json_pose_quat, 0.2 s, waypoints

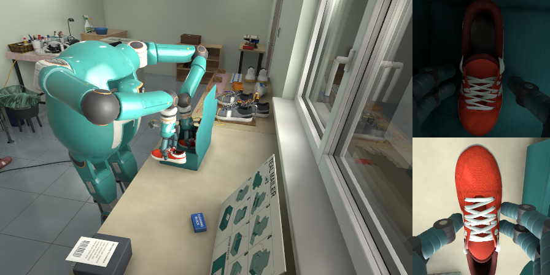R 365 -65 897, 0 0 -100, -13 99 0, 37, tips 0 -27 145, 12 28 146, -12 26 147. L 341 220 789, 21 3 -98, 14 -99 -1, 58, tips 0 39 145, 12 -36 146, -12 -38 146. Base. Camera 799 -830 1476, -29 82 -49, 93 37 6
{"right": {"position": [0.365, -0.065, 0.897], "rotation": [0.001, 0.064, -0.998, 0.002], "gripper": 0.037, "thumb": [0.000, -0.027, 0.145], "index": [0.012, 0.028, 0.146], "middle": [-0.012, 0.026, 0.147]}, "left": {"position": [0.341, 0.220, 0.789], "rotation": [0.010, -0.992, -0.070, -0.104], "gripper": 0.058, "thumb": [0.000, 0.039, 0.145], "index": [0.012, -0.036, 0.146], "middle": [-0.012, -0.038, 0.146]}, "base": [0.000, 0.000, 0.000]}

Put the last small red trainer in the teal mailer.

{"right": {"gripper": 0.023, "thumb": [0.000, -0.015, 0.141], "index": [0.012, 0.019, 0.145], "middle": [-0.012, 0.015, 0.144]}, "left": {"position": [0.341, 0.220, 0.808], "thumb": [0.000, 0.038, 0.145], "index": [0.012, -0.037, 0.147], "middle": [-0.012, -0.037, 0.146]}}
